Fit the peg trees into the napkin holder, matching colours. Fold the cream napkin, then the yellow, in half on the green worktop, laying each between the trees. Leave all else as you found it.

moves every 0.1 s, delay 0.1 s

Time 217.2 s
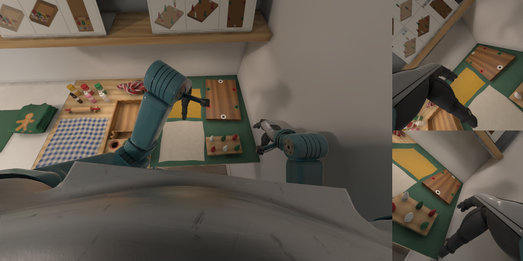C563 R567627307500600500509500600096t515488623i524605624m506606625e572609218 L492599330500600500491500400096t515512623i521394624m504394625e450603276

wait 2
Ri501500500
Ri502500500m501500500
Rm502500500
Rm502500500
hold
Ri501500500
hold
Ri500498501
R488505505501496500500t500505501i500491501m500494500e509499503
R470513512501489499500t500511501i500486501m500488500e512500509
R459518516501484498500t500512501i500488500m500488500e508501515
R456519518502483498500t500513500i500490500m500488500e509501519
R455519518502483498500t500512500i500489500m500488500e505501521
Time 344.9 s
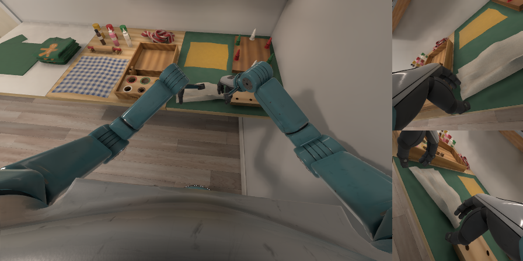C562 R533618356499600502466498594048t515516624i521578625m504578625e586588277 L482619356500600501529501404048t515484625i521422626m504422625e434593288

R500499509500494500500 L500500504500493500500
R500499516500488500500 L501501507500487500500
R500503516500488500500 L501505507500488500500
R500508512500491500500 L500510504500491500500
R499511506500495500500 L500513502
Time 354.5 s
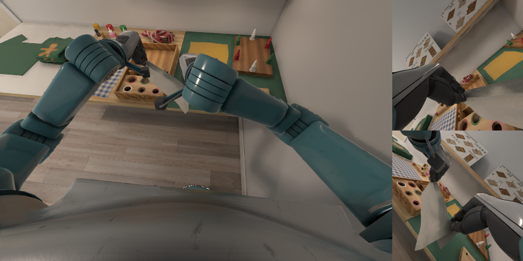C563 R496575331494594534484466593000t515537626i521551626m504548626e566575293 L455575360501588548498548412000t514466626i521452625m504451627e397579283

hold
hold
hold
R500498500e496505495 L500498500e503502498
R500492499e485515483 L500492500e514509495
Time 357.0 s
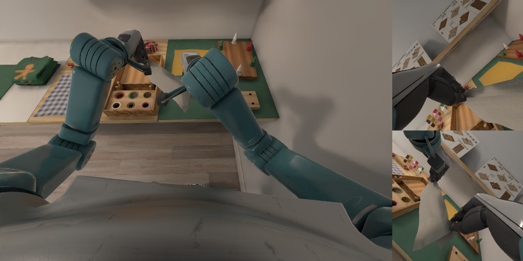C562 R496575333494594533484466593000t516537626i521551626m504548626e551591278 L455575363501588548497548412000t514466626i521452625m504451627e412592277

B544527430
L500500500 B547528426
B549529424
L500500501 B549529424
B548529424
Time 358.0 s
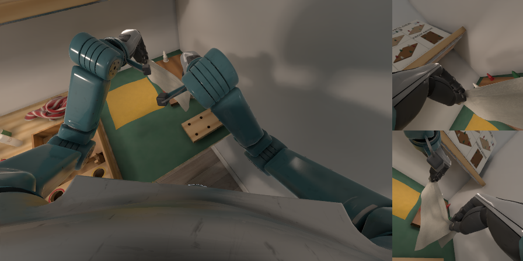C563 R496576333494594533484466593000t516537626i521551626m504548626e551591278 L455576363501588548497548412000t514466626i521452625m504451627e412591277

B525516460
B519512470
B512508481
B505504491
hold
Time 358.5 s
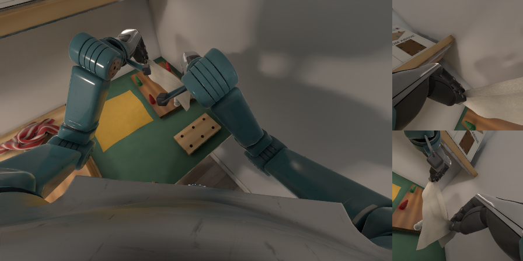C563 R496576333494594533484466593000t516537626i521551626m504548626e551591279 L455575363502588548497548412000t514466626i521452625m504451627e412591281

hold
hold
hold
hold
hold
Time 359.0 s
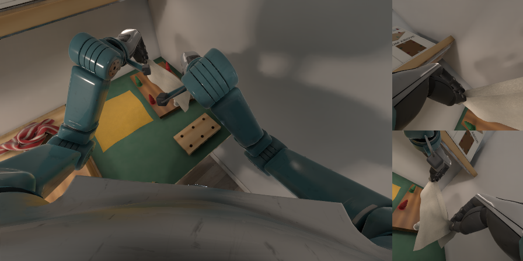C563 R496575333494594533484466593000t516537626i521551626m504548626e551591279 L455575363502588548497548412000t514466626i521452625m504451627e412592281

R500500500 L500500500
hold
hold
hold
hold
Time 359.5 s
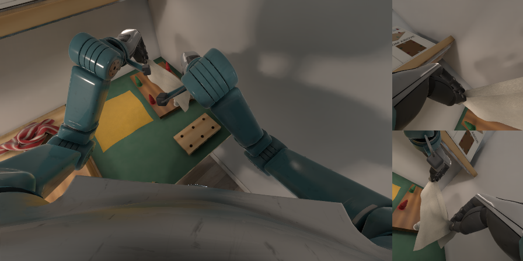C563 R496576333494594533484466593000t516537626i521551626m504548626e551591279 L455575363502588548497548412000t514466626i521452625m504451627e412592281

hold
hold
hold
hold
hold
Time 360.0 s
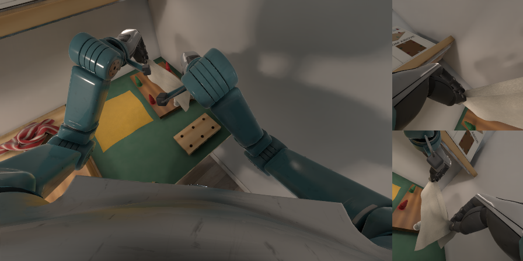C563 R496575333494594533484466593000t516537626i521551626m504548626e551591279 L455575363502588548497548412000t514466626i521452625m504451627e412592281

hold
hold
hold
hold
hold
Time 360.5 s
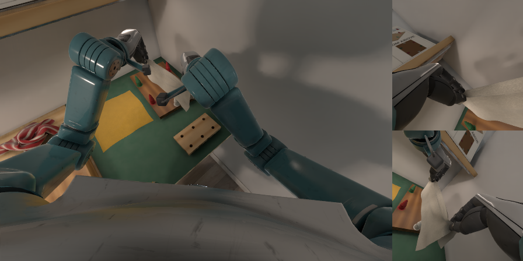C563 R496576333494594533484466593000t516537626i521551626m504548626e551591279 L455575363502588548497548412000t514466626i521452625m504451627e412592281

hold
R492502514502502500500e504492509 L495502519503501500500
R484505528504503501500e506484518 L491505537507501500500
R481506535504504501500e506479521 L489507545508501499500
R480506534504504501500e502477521 L489507545509502499500
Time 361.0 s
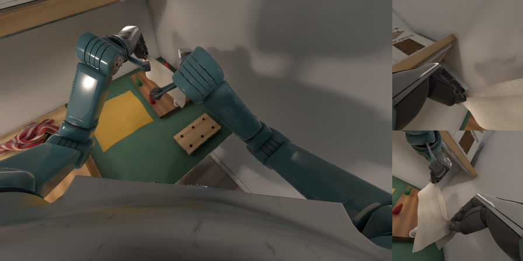C563 R489577345495592538489462592000t516537626i521551626m504548626e552585285 L452577378503583555496555417000t514466626i521452625m504451627e412591282

R480506534505504501500e499475520 L489505545509502500500
R480506535505504500500e496474519 L489506545509501500500
R480506536505504500500e492472517 L490507545509501499500
R480507534505504501500e488471514 L490507544509502499500
R482510532505503501500e488474511 L491510540508502499500
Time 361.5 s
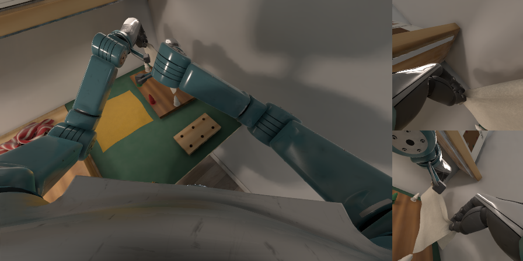C563 R479581363499589546496454589000t516537626i521552626m504548626e548571295 L446580402505574567494567426000t514466626i521452625m504451627e415587288

R486514528504502501500e489478509 L493516533507501499500
R494521520e495485506 L496523521505500500500
R501526512501501500500e502491504 L499526511
R507526509e507495503 L503525506
R511523510e509496504 L506523507
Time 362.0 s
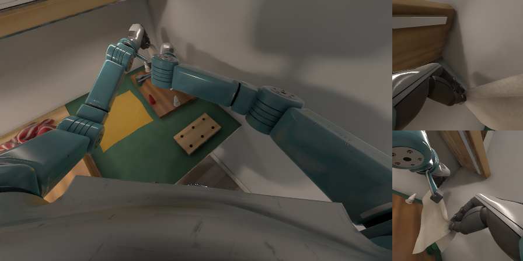C563 R478593372500587549498451587000t516537626i521552626m504548625e546564298 L446592411506570571494571430000t514466626i521452625m504451627e421587291

R514516512e511493505 L509516509
R514512513e510492505 L510511510
R512511511500499501500e509496503 L508510509499499500500
R507512506499498500500 L504511506497498500500
R498512498499497500500 L497511498494497500500
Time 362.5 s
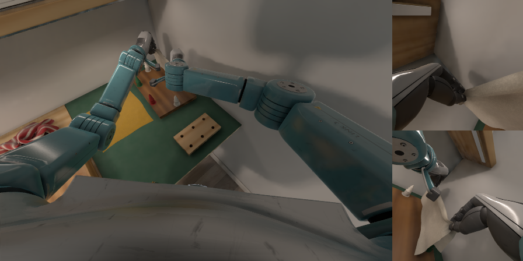C563 R483599377499587549497451587000t516537626i521552626m504548625e550561299 L449598415505572570495570429000t514466626i521452625m504451627e428587294

R489512489499496500500 L490511492491495501500
R483514484498494500500 L485513488488494501500
R482516483498493500500 L484515487485493500500
R482517483498493500500 L484516488484492500500
R482518483498493500500 L484516489484492500500
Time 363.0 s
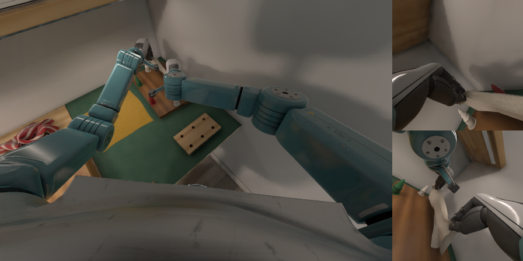C563 R475607370494589546488454588000t516538626i521552626m504548625e548566297 L442606408498586552504552415000t514466626i521452625m504451627e425587293

R483519486498494499500 L486517490485492499500
R485519488498494499500 L487518492487493499500
R485519488498494500500 L488518493487493498500
R486519489498495500500 L489517494488494498500
R488517490499496500500 L490516495490495499500
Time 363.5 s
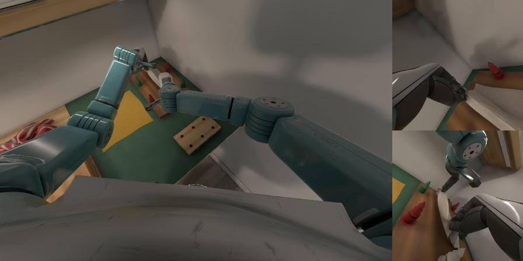C563 R466617363490590542479457588000t516538626i521552626m504547625e544570294 L435616403496596529516529406000t514466626i521452625m504451627e426585295

R491515492499496500500 L491515495492496499500
R493513494499497500500 L492512496494496499500
R493512495499497500500 L493510496495497499500
R493512494 L493511496495498499500
R494511494499498499500 L493510496496498499500
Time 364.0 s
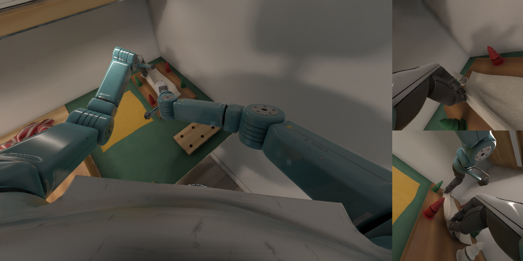C563 R461624359488591540474458587000t516538626i521552626m504547625e540573291 L431624400496599516523516404000t514466626i521452625m504451627e427584297

R496507497 L495506498
R499503499 L498502500499499500500
hold
hold
Rm501498499 Li500505498m500505497
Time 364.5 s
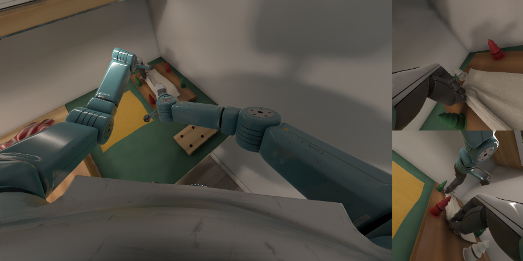C562 R461625359488591540473459587000t517538626i521552626m504547625e539573291 L430625399496599514524515404000t514466626i521453625m504451627e427583297

Rt499506498i500497499m500504500 Lt501492497i500499500m500499498
R500500500t499495499i501511502m500514501 Lt501502499i501485503m500488499
Rt499487499i500515500m500520501 Lt501509499i500480501m501484500
Rt499486499i500518499m500515499 Lt501511500i500480501m500484499
Rt499486500i500514499m500509500 Lt500508500i499490499
Rt499488500i500505499m500504500
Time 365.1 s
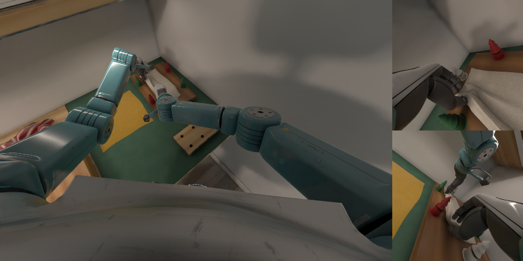C562 R461625359488591539473459587026t516528623i521571626m504568625e539573291 L430625399496599514524515404029t515475625i521431626m504432625e427583297

Rt499489500 L500500500i500500499m500498500
Rt499489501
hold
Rt499491502
R501502500t499491502 L500500500
L500499500
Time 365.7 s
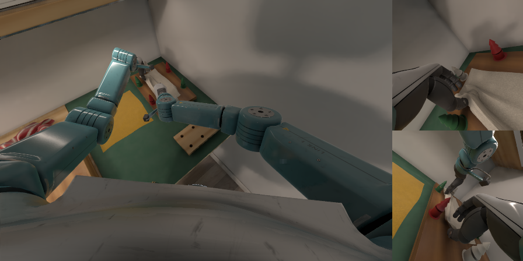C562 R460625359488591539473459587030t515524623i521569626m504569626e539573291 L430625399496599514524515404030t515476624i521431625m504431625e427583297

R501502500500500500500
L500499500
R501502500
R501500500 L500498500
R501494500t500493502 L500492500
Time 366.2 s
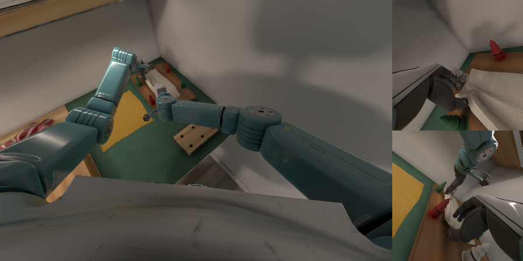C563 R461624359487591539473459587033t515522624i521569626m504569626e540573291 L430624399496599514524515404030t515476624i521431625m504431625e427583297

R501487500 L500485500
R500479500503500501500t500502501 L500478500503500501500
R500474499506500502500t500507499 L500474499506500501500
R500470498510500503500 L499470497510500502500
R500469498513500504500t500504499 L499469497513500503500
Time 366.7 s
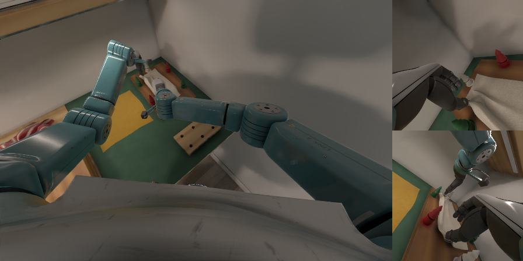C563 R461614358486588545473453584033t515521625i521569626m504569626e544572293 L430614399495598520524521405030t515476624i521431625m504431625e424585295

R499479498510500503500 L500479498509500503500
R500492499 L500492500
Rt500501500 L500499501
hold
hold
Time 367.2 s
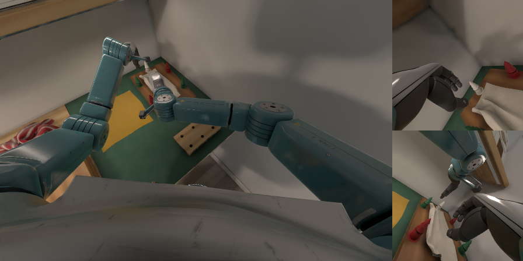C563 R461607358483582554475443578031t515524625i521569626m504569626e546572294 L429606399492595530523532408030t515476624i521431625m504431625e423586293

hold
hold
hold
L501500499
hold
R500500499
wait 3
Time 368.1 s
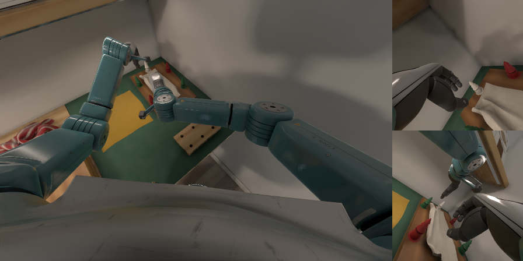C563 R460607358483582554475443578030t515524625i521569626m504569626e546572294 L430606399492595530523531408030t515476624i521431625m504431625e423586293

R509493499495505500500t500495500i500504500m500505500 L496497484498506500500t500505500i500494500m500494500
R519485497490510500500t500490500i500510500m500510500 L493495468495513500500t500511500i500489500m500489500e468505479
R522481495488512500500t500485500i500515500m500515500 L491494461494516501500t500516500i500485500m500485500
R523481496488512500500t500483500i500517500m500516500e507485509 L492494461493516501500t500518500i500483500m500483500
R523482497488513500500t500486500i500513500m500513500e507477513 L493494461493516501500
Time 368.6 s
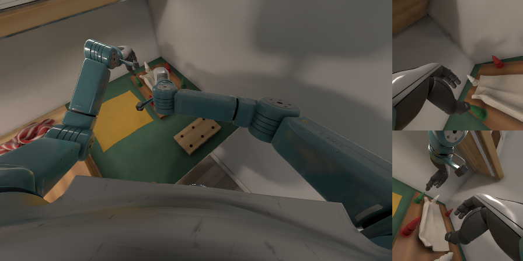C562 R470601356490590542489457589061t515509625i521585626m504585626e549568296 L427604384497597524504525403062t515491625i521414626m504414625e409588284

R523482497488513500500e507471514 L493493461493516501500
R523482496488512500500e507470512 L492493461493516501500i500498500
R523482497488512500500e507469510 L492494461493516501500
R523482497488512500500e506467510 L493494461493516501500
R523482497488513500500e507468508 L493494461493516501500
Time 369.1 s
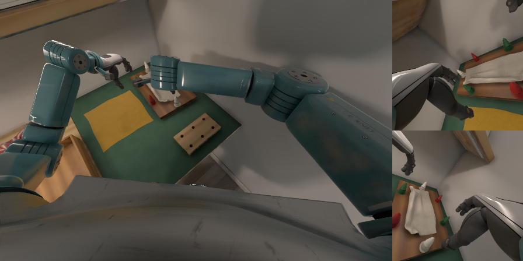C563 R484590353498598521513479597076t515501625i521592626m504592626e553552303 L423600361500599513472512405076t515498625i521408626m504408625e394585272

R523482497488513500500e507469506 L492494461493516501500
R523482496488512500500e507469505 L492494461493516501500
R524483496488512500500e509469503 L493494461493516501500
R522484497489512500500e508471501 L493494464493515501500
R513489498493507500500e502482501 L495496477495510500500
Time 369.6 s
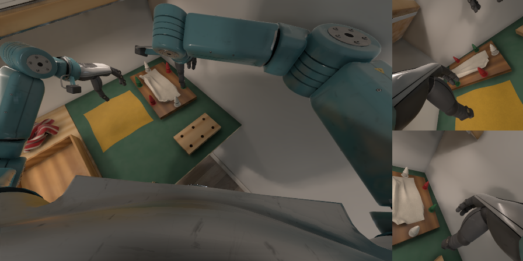C562 R495581351500600501534499594076t515501625i521592626m504592626e557536305 L420597341500600502447501415076t515498625i521408626m504408625e383578260

Re501494500
L500500499
hold
R500500500 L500499500
R500494500e498509498 L500494500e496490499
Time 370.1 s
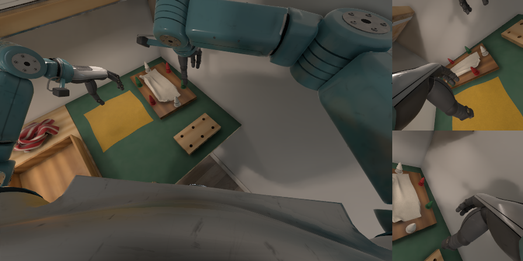C562 R496581351500600500534500594076t515501625i521592626m504592626e558534305 L419597340500600500446500416076t515498625i521408626m504408625e382577260

R500485500e496514495 L500486500e492476497
R500477499501500500500e493511492 L500478499e491467497
R500474499e490507490 L499474499e492465498
R500477500e489504489 L500475500e494467498
R500480501e488503488 L500479501e496469498
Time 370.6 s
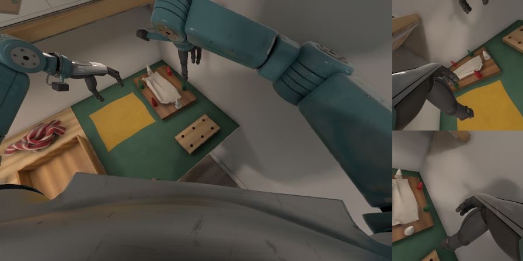C563 R496578354500600501535500594076t515501625i521592626m504592626e554548304 L420595343500600500446500416076t515498625i521408626m504408625e378570262

R500485500e487503487 L500485501e497472497
R500494500e487509488 Le497480497
R500500500500500500500e491510493
R500502501
R500500501500500500500
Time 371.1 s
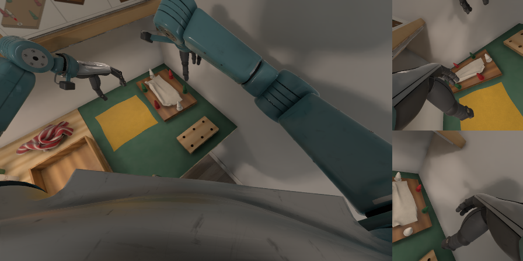C563 R497582357500600500535500594076t515501625i521592626m504592626e550558302 L420598346500600500446500416076t515498625i521408626m504408625e377568263

hold
hold
B499501505
B497503516
B496507529
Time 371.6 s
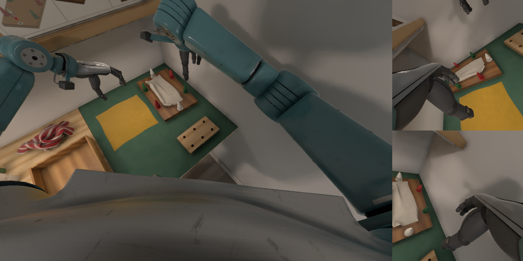C563 R497582357500600500535500594076t515501625i521592626m504592626e549558302 L420598346500600500446500416076t515498625i521408626m504408625e377568263

R498499499 B494510541
B492512551
B491514559
B490515566
B489516571
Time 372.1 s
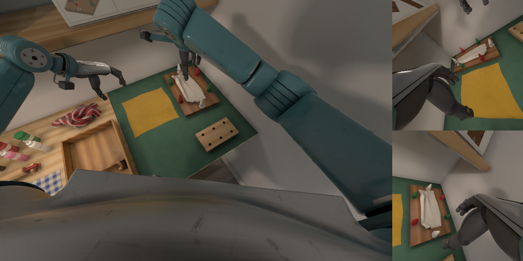C563 R497581357500600500535500594076t515501625i521592626m504592626e553558301 L420598346500600500446500416076t515498625i521408626m504408625e380568267

B488517574
B488517573
B489516570
B490515566
B491514559
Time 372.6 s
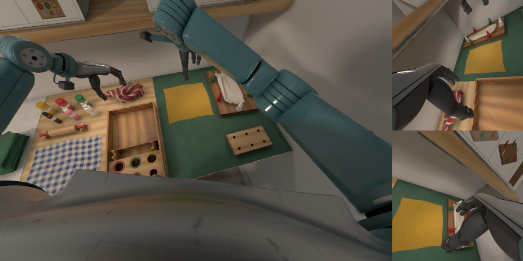C563 R497581357500600500535500594076t515501625i521592626m504592626e550558302 L420598346501600500446501416076t515498625i521408626m504408625e377568263

B492512550
B494509540
B496506528
B498503515
hold
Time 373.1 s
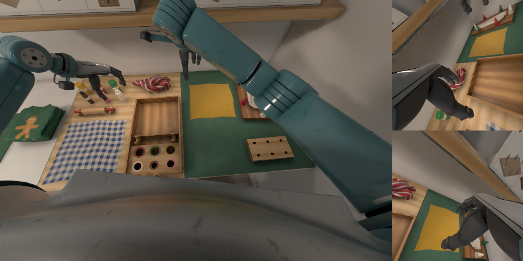C562 R497581357500600500535500594076t515501625i521592626m504592626e550558302 L420598346501600500446501416076t515498625i521408626m504408625e378569264

hold
R515513506500497500500e521501502 L520509508500496500500 B500500500
R528526511500493500500e540501503 L539518515500492500500
R536532514500492500500e544506500 L548520519500490500500
R535532514500492500500 L548519518500490500500
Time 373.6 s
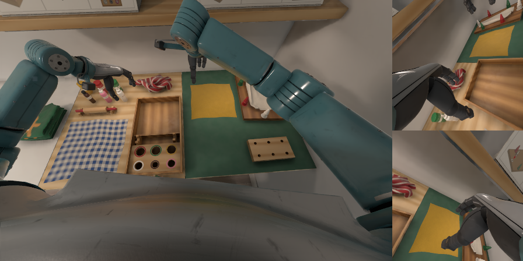C563 R508592361500600500526500597076t515501625i521592626m504592626e562559302 L435605352500600500456500410076t515498625i521408626m504408625e385576271

R534531513500492500500 L547520517501491500500
R534531514500492500500 L547520518501491500500
R534532514500491501500 L547520518501490500500
R534532514500492501500 L547521518500490500500
R534531514500492500500 L547521518500491500500
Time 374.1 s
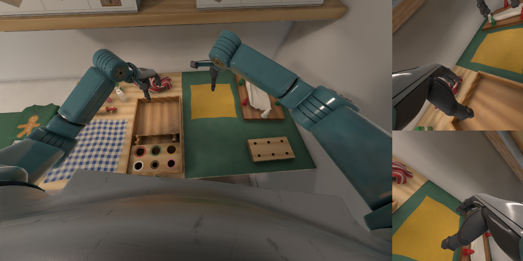C563 R526609369500600500511500599076t515501625i521592626m504592626e579567297 L461616362501600500472500404076t515498625i521408626m504408625e407588284

R534531514500492500500 L546520518501491500500
R535531514501492500500 L546520517501490500500
R534531513501492500500 L547521517501490500500
R534531513500492500500 L547521518501491500500
R533530513500492500500 L545521518500491500500
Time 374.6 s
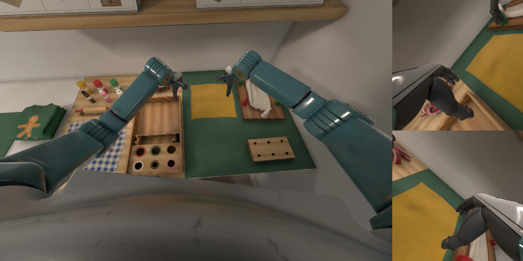C563 R543624376500600500497500600076t515501625i521592626m504592626e587571292 L483626371500600500488500401076t515498625i521408626m504408625e433591292

R528529511501493500500 L541520516500491500500
R521527508501495500500 L535521514501492500500
R511525505 L522525509501495500500
R504523502 L510528504
R500515500 L502520501
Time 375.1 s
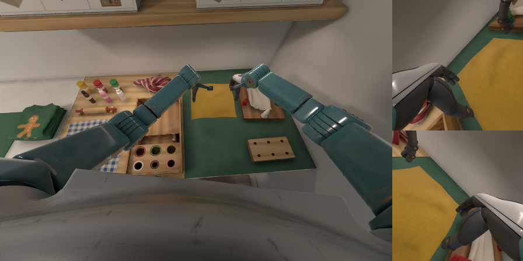C563 R552639379500600501489499599076t515501625i521592626m504592626e586574291 L499639377500600500499500400076t515498625i521408626m504408625e452587296

R499506500500500500500 L500508500
L499502500
hold
R500500500
hold
L500500500
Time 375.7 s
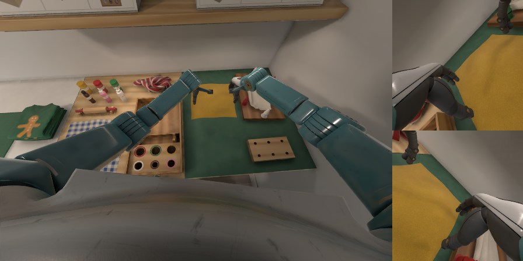C563 R552640379500600501489499599076t515501625i521592626m504592626e585575291 L499640377500600501499501400076t515498625i521408626m504408625e452588295

hold
R500504499 L500504499
R499512498 L501511497
R499516497500501500500 L501516496
R499515497 L500515496
R499512498 L500513497
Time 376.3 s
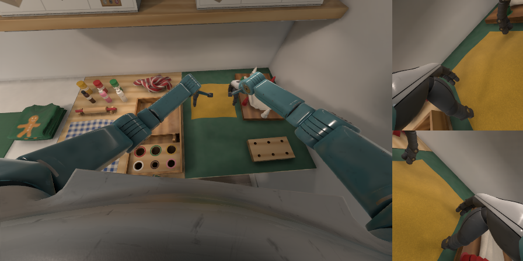C563 R552646378500600501490499599076t515501625i521592626m504592626e583577290 L499646375500600501499501400076t515498625i521408626m504408625e453589294

R499510499 L500511499
R500507500 L500507500
hold
Rt501503500i500498500m500499500 L500502500
Rt501510500i500494500m500496499
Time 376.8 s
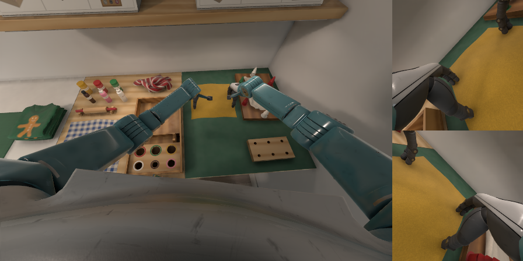C562 R552648378500600501490499599075t515501625i521591626m504592625e581578290 L499648376500600501499501400076t515499624i521408626m504408625e454589294

Rt501517500i499490500m500494499 Lm501499501
Rt501517500i499490500m500493500 Lt500495500i500504500m500505501
Rt501518499i500491499m500493500
Rt501517498i500492499m500492500 Lt500495500i500504500m500505500
Rt501517498i500492499m500491499 Lt500495500i500504500
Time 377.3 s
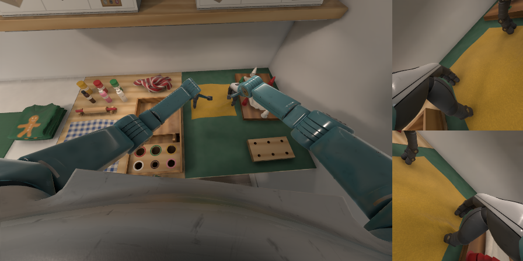C562 R552648378500600500490500599049t515516624i521577625m504582625e581578290 L499648376500600501499501400070t515496624i521412626m504410626e454589294

Rt500494500i500497500m500497500 Lt500495500i500504500m501505500
Ri500497501m500496501 Li500505500m500505500
Ri501497501m500496501 Lt500495500i500505500
Ri500496500 Lt500495500i500505500m500505500
Ri500494500m500495500 Lt500495500i500505500m500505500
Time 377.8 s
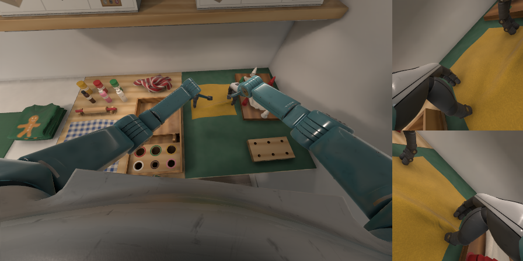C562 R552648379500600501490499599046t515512624i521571626m504575625e581578290 L499648376500600501499501400062t515493624i521419626m504413625e454589294

Ri500494500m500495500 Lt500495500i500505500m500505500
Ri500494500m500495500 Lt500495500i500505500m500505500
Ri500494500m500494500 Lt500495500i500505500m500505500
Ri500494500m500494500 Lt501495500i500506500m500505500
Ri500494500m500494500 Lt501495500i500506500m500505500
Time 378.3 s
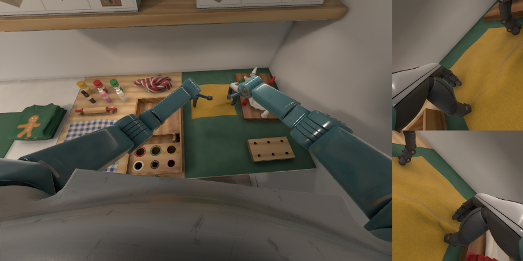C562 R552648379500600501490499599039t515511624i521561626m504568626e581578290 L499648376500600501499501400052t515489624i521428626m504416626e454589294

Ri500493499m500494499 Lt500495500i500506500m500505500
Ri500493499m500494499 Lt500495500i500506500m500505500
Ri500494500m500494500 Lt500495500i500506500m500505500
Ri500495500m500495500 Lt500495500i500506500m501506500
Ri500494499m500495500 Lt500495500i500506500
